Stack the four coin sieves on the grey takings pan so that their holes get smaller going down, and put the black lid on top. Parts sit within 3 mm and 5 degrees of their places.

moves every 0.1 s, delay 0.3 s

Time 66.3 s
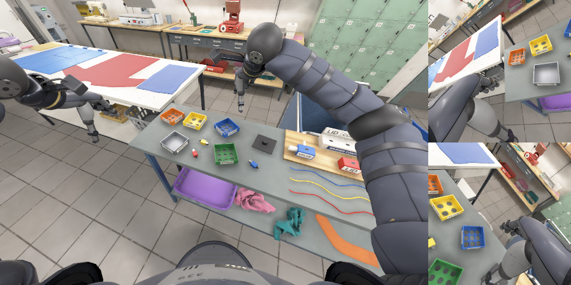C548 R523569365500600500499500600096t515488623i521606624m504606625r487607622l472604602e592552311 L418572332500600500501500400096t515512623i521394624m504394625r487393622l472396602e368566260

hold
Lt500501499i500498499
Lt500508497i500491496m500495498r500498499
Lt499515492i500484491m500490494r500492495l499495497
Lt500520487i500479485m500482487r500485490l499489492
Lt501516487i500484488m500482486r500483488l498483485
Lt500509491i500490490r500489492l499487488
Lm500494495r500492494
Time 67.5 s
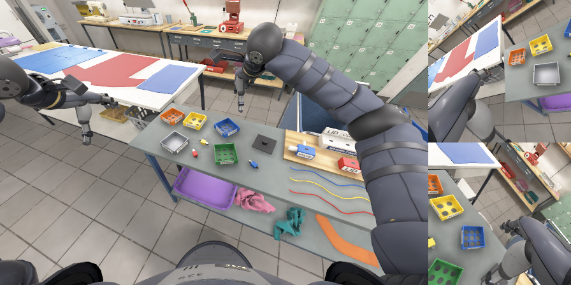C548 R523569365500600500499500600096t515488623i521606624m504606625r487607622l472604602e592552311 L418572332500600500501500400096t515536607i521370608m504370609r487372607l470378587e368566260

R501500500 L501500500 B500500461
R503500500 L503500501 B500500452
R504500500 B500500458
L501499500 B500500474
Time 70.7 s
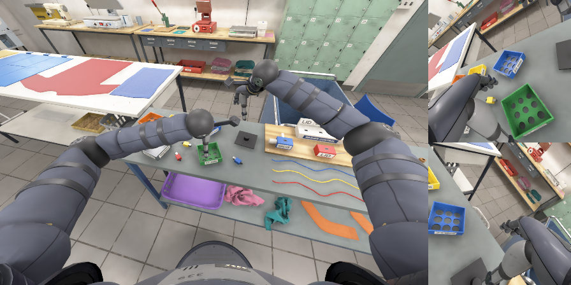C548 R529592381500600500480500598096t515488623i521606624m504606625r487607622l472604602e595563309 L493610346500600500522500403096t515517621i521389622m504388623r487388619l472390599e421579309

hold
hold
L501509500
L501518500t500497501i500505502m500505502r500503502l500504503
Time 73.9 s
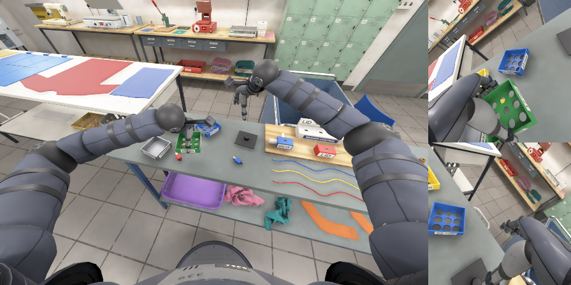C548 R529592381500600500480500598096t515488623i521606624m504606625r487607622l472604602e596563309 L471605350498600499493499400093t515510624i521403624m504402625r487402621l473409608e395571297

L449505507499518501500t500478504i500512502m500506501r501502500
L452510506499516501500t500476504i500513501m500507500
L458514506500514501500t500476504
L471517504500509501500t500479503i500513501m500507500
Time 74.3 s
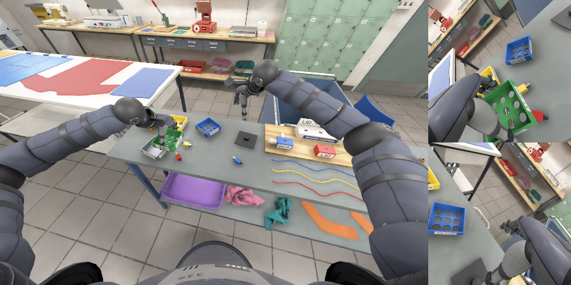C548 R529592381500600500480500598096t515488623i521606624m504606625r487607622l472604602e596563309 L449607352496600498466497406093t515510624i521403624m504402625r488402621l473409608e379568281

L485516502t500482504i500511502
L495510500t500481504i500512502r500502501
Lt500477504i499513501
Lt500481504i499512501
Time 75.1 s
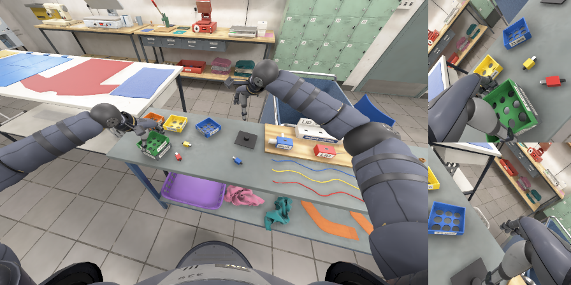C548 R529592381500600500480500598096t515488623i521606624m504606625r487607622l472604602e596563309 L435614354495600498454496411093t515510624i521403625m504402625r488402622l473409608e374567273

L501502501499500499500t500483503i500511501m500506500
L500502501t500486503i500509501m500505500r501500500
L500503500t500488503
L500503500t500480504i499512502m500506501r500501500
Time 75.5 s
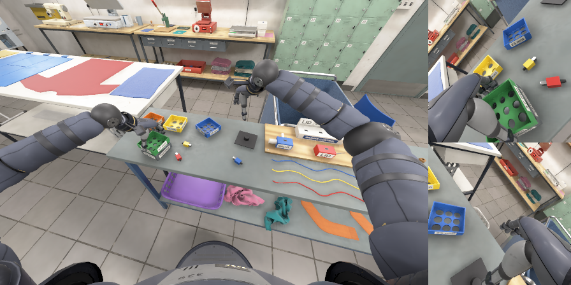C548 R529592381500600500480500598096t515488623i521606624m504606625r487607622l472604602e596563309 L436614355496600498453496412092t515510624i521403625m504402625r487402622l473409608e374568273

L500504499t501476504i499513501m500507500r500503500
L500504500t500479504
Lt500481503i500513501
L500500500t499483503i500512501m501506500
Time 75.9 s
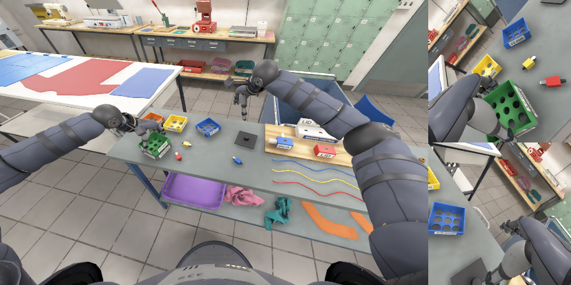C548 R529592381500600500480500598096t515488623i521606624m504606625r487607622l472604602e596563309 L436616355496600498453496412093t515510624i520402625m504402625r488402621l473409608e374568273

Lt499484503i500510501
Lt500478504i500512502m500507501r500503501
Lt500483503i500509501m500505500r500502500
L500500500t500494501i500503500m500502500r500501500
Lt500501500i500499500m500499500r500499500l500499500
Lt500502499i500498500m500498500r500498500
Lt500504498i500497500m500497500r500496500l500497499
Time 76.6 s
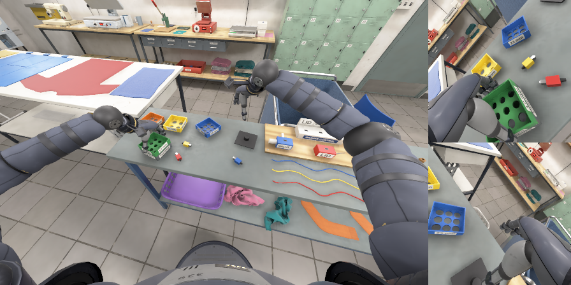C548 R529592381500600500480500598096t515488623i521606624m504606625r487607622l472604602e596563309 L436617355496600498454496412093t515510624i521403625m504402625r488402621l473409608e374569273

Lt500505497i500496500m500496500r500495500l500496498
Lt500509495i500488496m500488497r500488497l500492496
Lt500505497l500486493
Lt500501500i500494498
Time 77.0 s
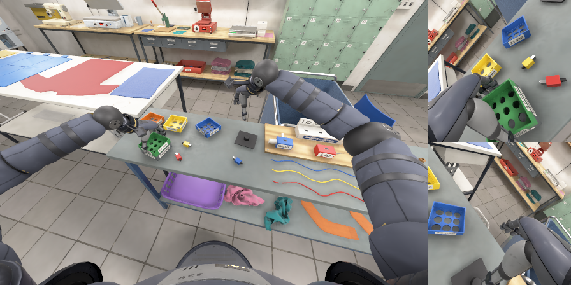C548 R529592381500600500480500598096t515488623i521606624m504606625r487607622l472604602e596563309 L436617355496600498454496412096t515514622i521399624m504400625r488399621l473407608e374569273

Lt502497502
Lt501498501
Lt499499500l499496498
Lt498500500
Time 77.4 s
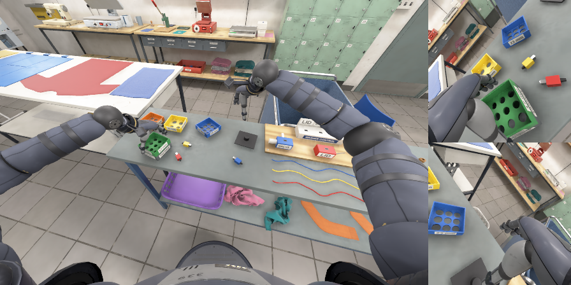C548 R529592381500600500480500598096t515488623i521606624m504606625r487607622l472604602e596563309 L436617355496600498454496412096t516519619i521388621m504389622r488388619l473395602e374569273

hold
hold
L500491500
L500481502
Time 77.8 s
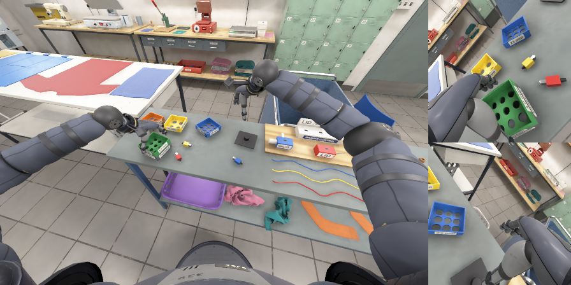C548 R529592381500600500480500598096t515488623i521606624m504606625r487607622l472604602e596563309 L436617355496600498454496412096t515517620i521389621m504388622r488388619l472392599e374569273

L496476512
L490479524
L485486536501500499500e509494517
L482494543e513498521
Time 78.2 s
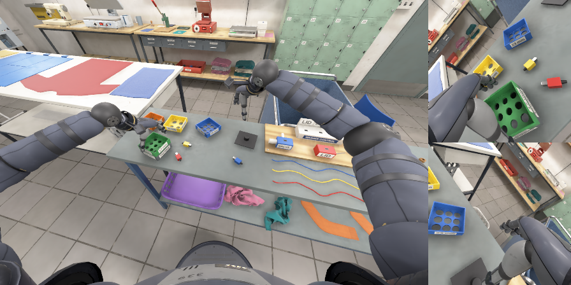C548 R529592381500600500480500598096t515488623i521606624m504606625r487607622l472604602e596563309 L435612356496600498454496412096t515517620i521389622m504388622r488388619l472391599e375567275

L481499546501499499500e517503523
L481501546501499499500e520503525
L480502546e523501526
L480504545501500499500e526500527
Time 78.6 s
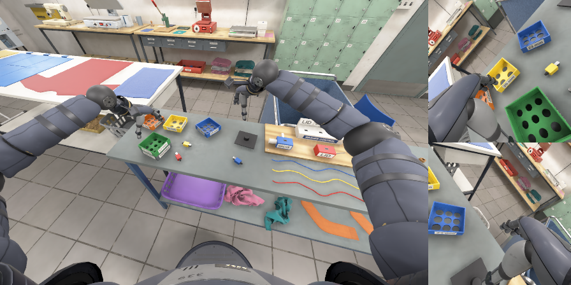C548 R529592381501600500480500598096t515488623i521606624m504606625r487607622l472604602e596563309 L429606372497600498454497411096t515517620i521389621m504388622r488388619l472391599e381566284

L482508543502499499500
L484513539
L489517527
L494517513501500500500
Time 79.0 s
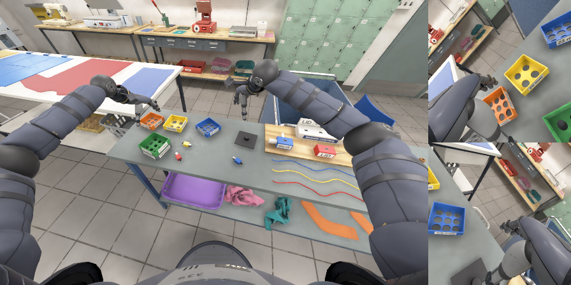C548 R529592381500600500480500598096t515488623i521606624m504606625r487607622l472604602e596563309 L420608391500600499454499411096t515517620i521389621m504388622r488388618l472391599e392566296

L497511504
L499504501
hold
hold
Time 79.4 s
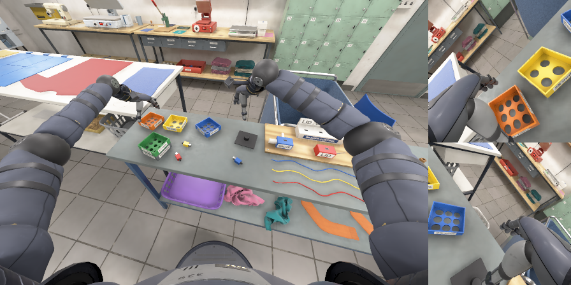C548 R529592381500600500480500598096t515488623i521606624m504606625r487607622l472604602e595563308 L416613400500600500455500411096t515517620i521389621m504388622r488388618l472391599e399567301

L500510500
L500518500t500496502i500505502m500504502r500503502l500504503
L500520500499500500500t500497501i500503501m500501500r500504503
L500516500t500491502i500505502m500502500r500506503l500505503
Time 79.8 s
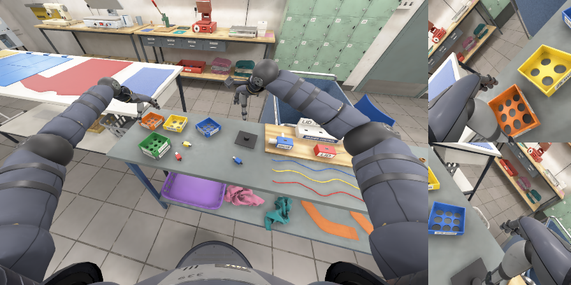C548 R529592381500600500480500598096t515488623i521606624m504606625r487607622l472604602e595563309 L416615401500600500455500411096t515517620i521389621m504388622r488388618l472391599e400568302

L500510500t500494503i500506503m500506502r500506501l500504503
Lt500493502i500510502m500510502r500505500
L500500500t500494502m500509502r500505500
Lt500499500m500497500r500505500l500503502
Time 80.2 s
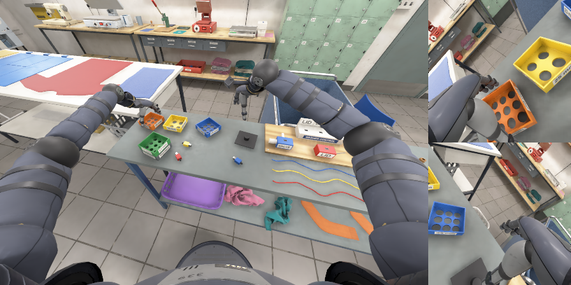C548 R529592381500600500480500598096t515488623i521606624m504606625r487607622l472604602e596563309 L416623401500600499455499411096t515511622i521394623m504391623r488393622l472396603e402571302

L500501500t501492502i500506501m500496500
Lt501485503i500509502m500499500
L500501499i500507502r500502500
Lt500481504i500514502m500507501r500503501l500504502
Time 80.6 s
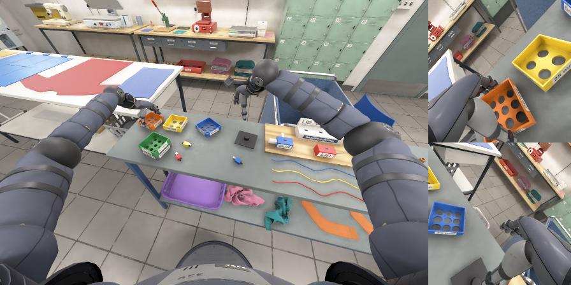C548 R529592381500600500480500598096t515488623i521606624m504606625r487607622l472604602e596563309 L416623401500600499455499411096t515510623i521400625m504396625r488400621l472401605e402571302

L500496500
L500488500t500480503i500516501m500505500
L500477500t500477503i500516501
L500469500
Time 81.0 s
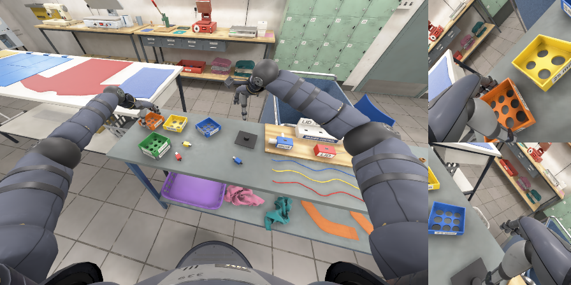C548 R529592381500600500480500598096t515488623i521606624m504606625r487607622l472604602e595563309 L416623401500600499455499411094t515508624i521400625m504399626r488399621l472404607e402571302

L500478500t500478503
L500491500t500480503i499515502r500503500
Lt500482503i499514502r500502500
Lt500483503m500503501
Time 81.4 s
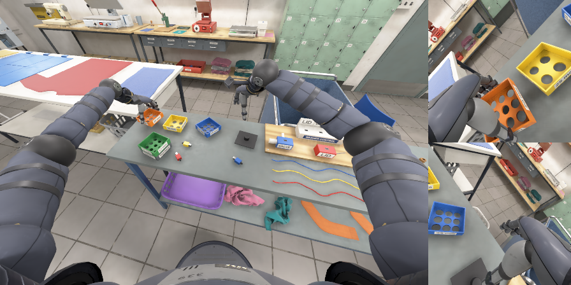C548 R529592381500600500480500598096t515488623i521606624m504606625r487607622l472604602e596563309 L416613401500600500455500411093t515507624i521401624m504399625r488400622l472406607e400567302

L501499498i500514502r500503501
L504491491t499483503
L507484483t499482503m500503500e480496486
L511481470t500480503i500514502r500502500e470495478
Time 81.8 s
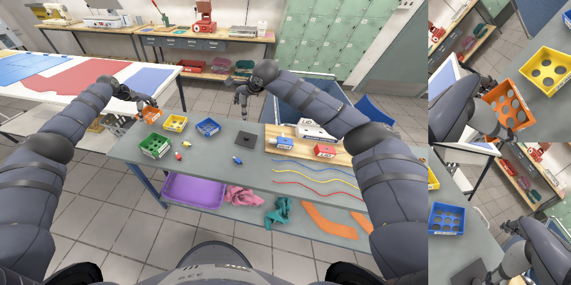C548 R529592381500600500480501598096t515488623i521606624m504606625r487607622l472604602e596563309 L416613401500600499455499411093t515508624i521401624m504399626r488400621l472406607e400567302

L516483459500500501500e466496471
L519488452t500481503e468497470
L520491450499501500500i499515502e472497470
L521496449498501500500e476497471
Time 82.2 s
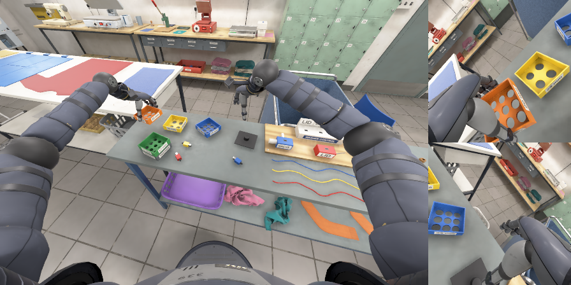C548 R529592381500600500480501598096t515488623i521606624m504606625r487607622l472604602e596563309 L420607392499600500455499411093t515508624i521401624m504399626r488400622l472406607e388566292

L520499450
L519502453499500500500
L517505459
L512509471
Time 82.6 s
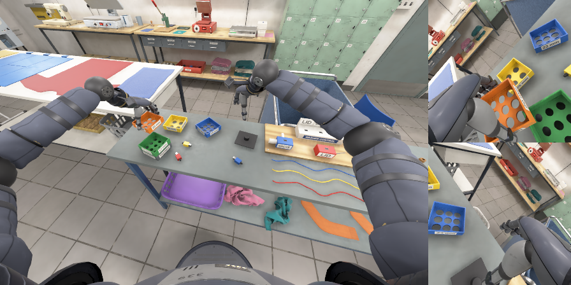C548 R529592381500600500480501598096t515488623i521606624m504606625r487607622l472604602e596563309 L429604370498600499454498411093t515508624i521400624m504399625r488399621l472406607e377565280

L507511483
L503508493
hold
hold
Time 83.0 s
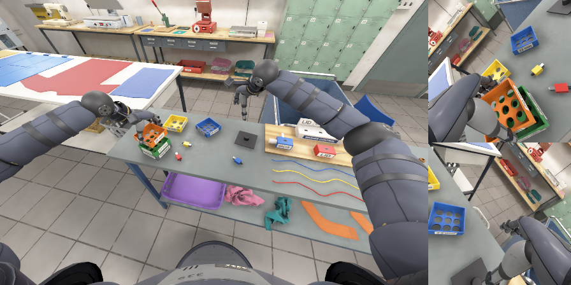C548 R529592382500600500480500598096t515488623i521606624m504606625r487607622l472604602e596563309 L435607355498600499454498411093t515508624i521400624m504399625r488399621l472406607e373565273

hold
L501499500499500501500t500483503i500515502r500503501
L502500500
L501501500
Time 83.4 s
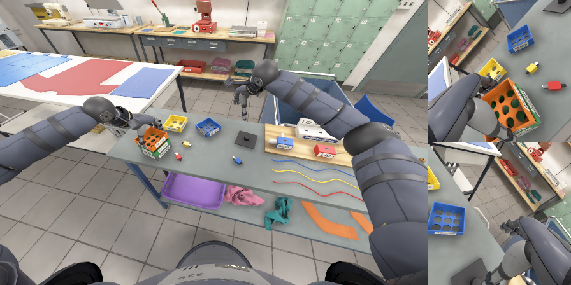C548 R529592381500600500480500598096t515488623i521606624m504606625r487607622l472604602e596563309 L435608354498600498454498411093t515508624i521400624m504399625r488399621l472406607e373565272

L500502500
L500503499
L500503499
L500503500
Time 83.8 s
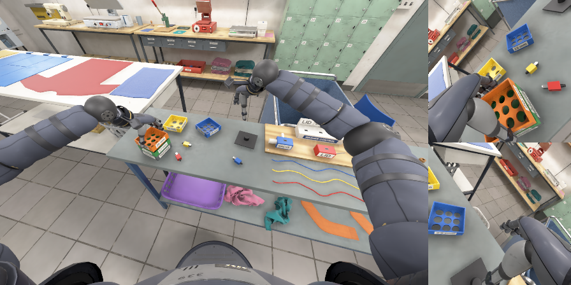C548 R529592381500600500480500598096t515488623i521606624m504606625r487607622l472604602e596563309 L435609354497600497454496411093t515508624i521401625m504400625r488400622l472406607e374565273

L500504500
hold
hold
hold
